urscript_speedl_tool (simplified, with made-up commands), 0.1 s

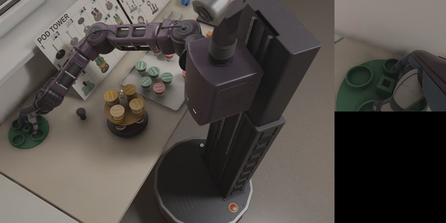R -530 981 577, -23 87 -44, -88 0 48, 36, tips 12 5 105, 13 71 105, 5 36 60, -8 34 54, -18 33 48. Base. Camera 999, 0 83 55, 100 0 0

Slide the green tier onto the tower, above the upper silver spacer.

speedl(in_tool([0.027, -0.028, -0.063, 0.03, 0.04, -0.18]), a=5)
rq_move(188)
set_thumb([0.007, 0.032, -0.012])
set_index([0.007, -0.028, -0.011])
set_middle([0.000, 0.000, -0.013])
set_ring([0.000, 0.000, 0.000])
set_little([0.009, 0.001, -0.014])
set_base([0.000, 0.000, 0.00])
